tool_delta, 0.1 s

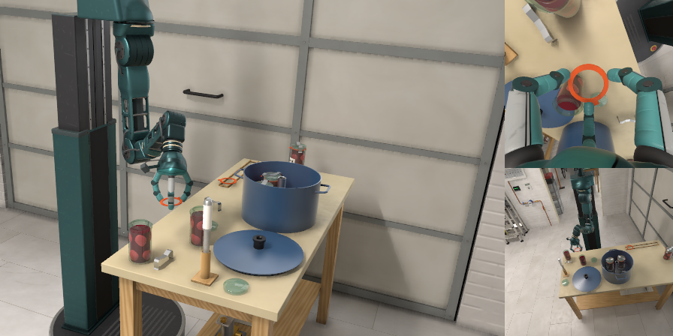R -210 643 1476, 0 100 0, -11 0 99, 63, tips 0 -40 153, 34 20 153, -35 20 152. Base. Camera 793, 2 33 94, 100 -7 0

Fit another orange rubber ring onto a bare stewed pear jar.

R476500495500500502498t500501500i499500500m501499500 B500500500
